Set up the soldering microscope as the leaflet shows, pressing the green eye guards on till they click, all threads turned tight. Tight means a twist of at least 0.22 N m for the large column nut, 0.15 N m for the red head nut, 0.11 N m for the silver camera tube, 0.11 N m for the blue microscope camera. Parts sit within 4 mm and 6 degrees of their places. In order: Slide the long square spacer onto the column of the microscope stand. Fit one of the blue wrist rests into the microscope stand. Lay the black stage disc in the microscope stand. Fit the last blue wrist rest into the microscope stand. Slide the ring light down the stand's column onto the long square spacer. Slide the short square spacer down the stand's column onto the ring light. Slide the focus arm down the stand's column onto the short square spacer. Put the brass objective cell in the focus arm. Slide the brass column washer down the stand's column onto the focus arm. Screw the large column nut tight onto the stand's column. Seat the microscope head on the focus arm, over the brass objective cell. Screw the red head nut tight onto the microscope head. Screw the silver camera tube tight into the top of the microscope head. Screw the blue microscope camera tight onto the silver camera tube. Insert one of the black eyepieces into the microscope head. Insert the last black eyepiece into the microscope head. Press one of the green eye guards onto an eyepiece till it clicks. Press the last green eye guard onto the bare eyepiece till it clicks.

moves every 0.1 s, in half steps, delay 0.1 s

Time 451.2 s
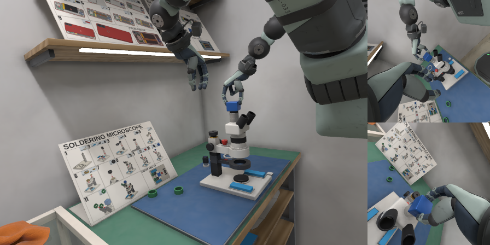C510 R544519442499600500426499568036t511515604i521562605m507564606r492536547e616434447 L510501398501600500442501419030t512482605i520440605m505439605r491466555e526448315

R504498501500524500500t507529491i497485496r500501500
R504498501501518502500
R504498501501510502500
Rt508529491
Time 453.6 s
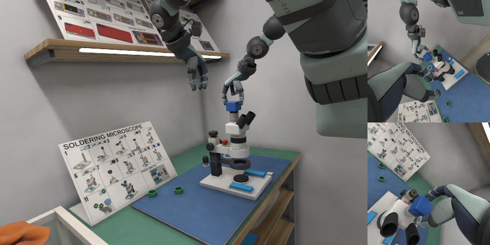C510 R544519441498600501436498577051t512507605i520571606m506572606r492534553e614434443 L510501398501600500442501419030t512482605i520440605m505439605r491466555e526448315

hold
hold
R504482501t500503500i500498500m500496500r500500501
R503464503t500504500i500496500e514500515
R494448518500492500500t500504500e519504534
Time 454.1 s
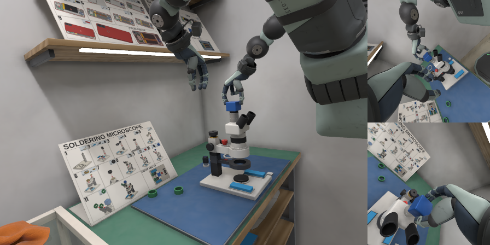C510 R544517442498600501436498577048t512509605i520570606m506569606r492534555e616433444 L510501398501600500442501419030t512482605i520440605m505439605r491466555e526448315

R485446537498484499500t501504500i500498500m500497499e524506543
R472474561498478501500t501513498i499494499m500493498r500500498e514516552
R462512578500474500500t500501500i500498500m500499500r499500500
R461542580500472500500t500497500i500501500m500502500r500500501
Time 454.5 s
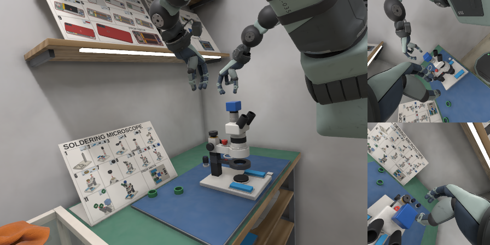C510 R539509451499600500427499568034t513517604i520565605m506563604r492534555e619437455 L511501398501600500442501419030t512482605i520440605m505439605r491466555e526448315

R464558575500472500500r500500501
R470568568500472500500i500501500e483542556
R473572563501472502500
R473576556501472502500
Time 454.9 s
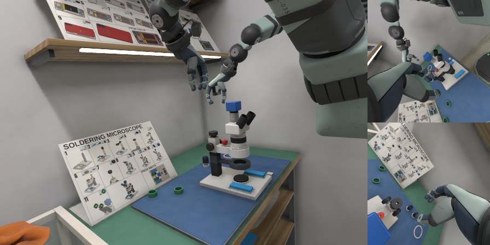C510 R530524469499600500413499549042t513512604i520566605m506567605r492534556e615446468 L510501398501600500442501419030t512482605i520440605m505439605r491466555e526448315

R475582554500472500500
R476584552500472500500
R478586549501472502500
R479586547501472502500
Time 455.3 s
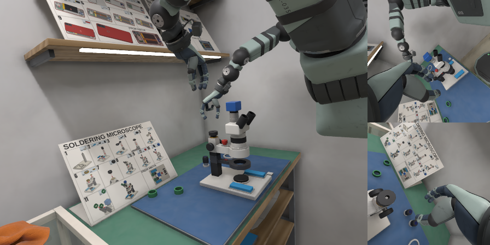C510 R524543481499600500405499530042t513512604i520566605m506567605r492534556e610459478 L510501398501600500442501419030t512482605i520440605m505439605r491466555e526448315

R482588544500472500500
R483590539500470500500
R482592536500470500500
R484594533500472500500
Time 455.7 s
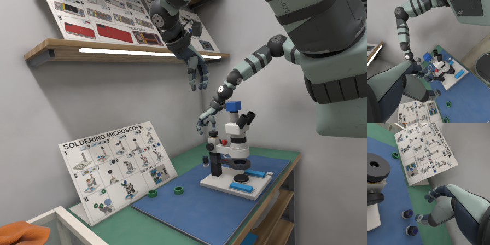C510 R520563490500600500400500509042t513512604i520566605m506567605r492534556e604475483 L511501398501600500442501419030t512482605i520440605m505439605r491466555e526448315

R489592528501474502500
R494578518501480502500
R496560509500486500500
R501532504
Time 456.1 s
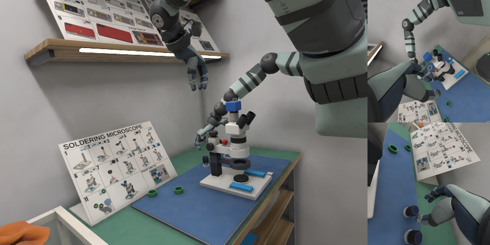C510 R518579494500600500400500494042t513512604i520566605m506567605r492534556e599489484 L510501399501600500442501419030t512482605i520440605m505439605r491466555e526448315

R502510499
R502498499501500502500
hold
hold
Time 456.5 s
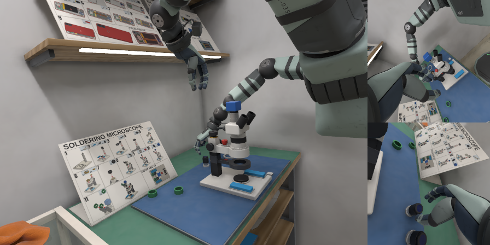C510 R518582495499600500400499492042t513512604i520566605m506567605r492534556e598491484 L511501398501600500442501419030t512482605i520440605m505439605r491466555e526448315

hold
hold
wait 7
R502512499
R502526499
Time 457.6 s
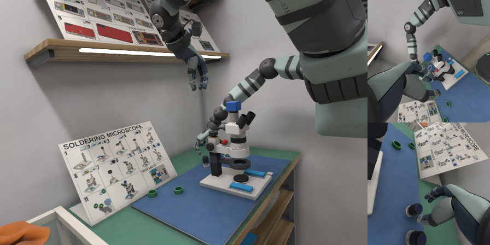C510 R517583495499600500400499492042t513512604i520566605m506567605r492534556e598491484 L511501398501600500442501419030t512482605i520440605m505439605r491466555e526448315

R502536499500502500500
R502538499
R502530499
R502520499
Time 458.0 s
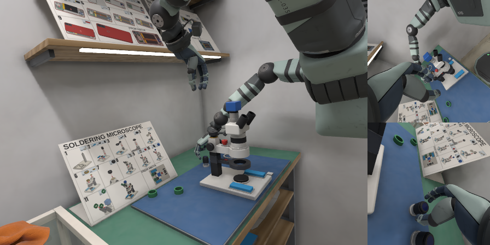C510 R517591495500600500400500493042t513512604i520566605m506567605r492534556e596497483 L510501398501600500442501419030t512482605i520440605m505439605r491466555e526448315

R502510499
hold
hold
Rt500502500i500498500m500499500
Rt500506500i500495500m500496500
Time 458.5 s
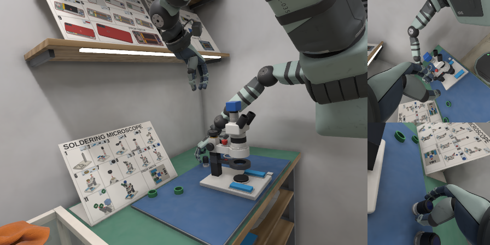C510 R517592495499600500400499493041t513512604i520566605m506567605r492534556e596499483 L511501398501600500442501419030t512482605i520440605m505439605r491466555e526448315

Ri500495500
Rt500505500i500495500m500496500
Rt500504500i500494500m500496500
Rt500504500i500494500m500496500
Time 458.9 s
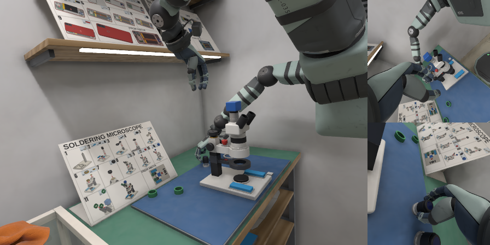C510 R517592495500600500400499493028t513519605i520558606m506561605r492534556e596499483 L511501398501600500442501419030t512482605i520440605m505439605r491466555e526448315

Rt500504500i500494500m500496501
Rt500499500i500499500m500496501
Rm500495500
Rt500502499i500497499m500499499
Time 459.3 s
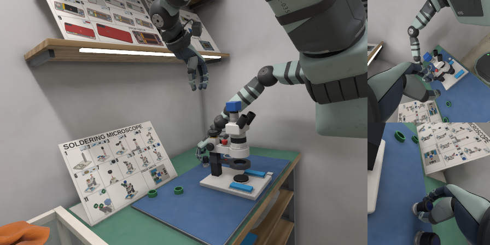C510 R517592495499600500400499493027t513518605i520557606m506557606r492534556e596499483 L511501398501600500442501419030t512482605i520440605m505439605r491466555e526448315

Rt501510498i499494498m500497498r500500499
Rt501515497i499492498m500496498r500500497
R504496499m500495498
R504486499t501514497r500500498
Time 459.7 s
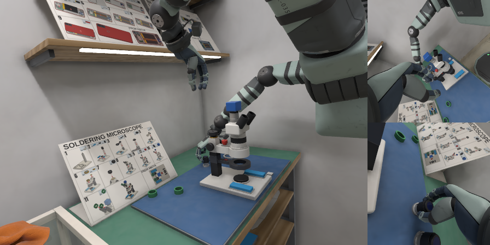C510 R517592495500600500400500493024t513520604i520556605m506557605r492534553e596499483 L511501398501600500442501419030t512482605i520440605m505439605r491466555e526448315

R504472499i499492498m499494498r500500498e505488505
R507452496502496499500r500500498e512470507
R514434492504490499500r500500498
R529420486507482496500t501514496r500500498
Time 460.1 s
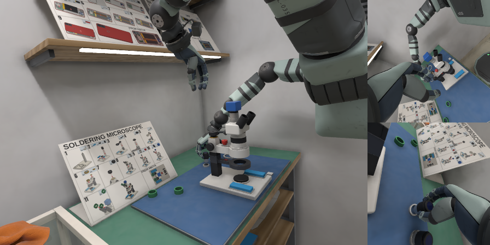C510 R519581494500600502401500488023t513520604i521555605m505557605r492534551e599491484 L511501398501600500442501419030t512482605i520440605m505439605r491466555e526448315

R546416478511474495500t501515496r500500498
R555416473514470496500t501516496i498491498m500493498r500501498
R560418468514470496500t501517495r500501498
R559420464514470496500i498490497m500492497
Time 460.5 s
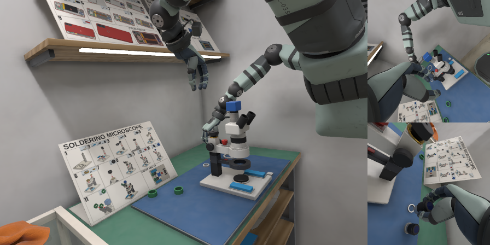C510 R531563488501599513406505467023t512521604i520555606m505557605r492535548e608472484 L511501398501600500442501419030t512482605i520440605m505439605r491466555e526448315

R558422462514468496500t502517495r500501499
R560422460514468496500r500501499
R557422456514470498500e556438477
R556424452515470500500e559442474
